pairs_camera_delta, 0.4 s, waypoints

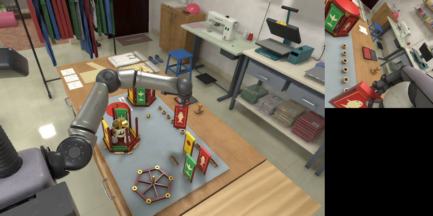R 96 -11 1031, -5 77 63, 31 -59 74, 8, tips 12 27 105, 21 46 106, 5 48 105, -8 35 48. Base. Camera 931, 5 -77 -63

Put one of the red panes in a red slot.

position x=-98 y=-41 z=-21 rotation rx=+1.1 ry=-25.3 rz=-20.2 grip=-8 thumb thumb_x=+3 thumb_y=+12 thumb_z=-3 index index_x=-3 index_y=-8 index_z=-3 middle middle_x=-1 middle_y=-5 middle_z=-2 ring ring_x=+0 ring_y=+1 ring_z=-1 | base forward=+0 left=+0 turn_left=+0.0
